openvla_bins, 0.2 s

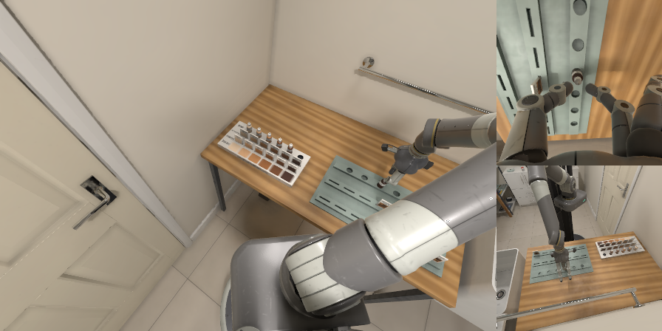R 583 39 909, 5 49 87, 56 -74 38, 22, tips 0 -24 176, 30 122 159, 0 22 178, -30 125 157. Base. Camera 893, 0 -55 -84

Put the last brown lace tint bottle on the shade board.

128 135 138 128 129 130 37 128 128 128 128 128 128 128 128 128 128 128 128 128 128 128
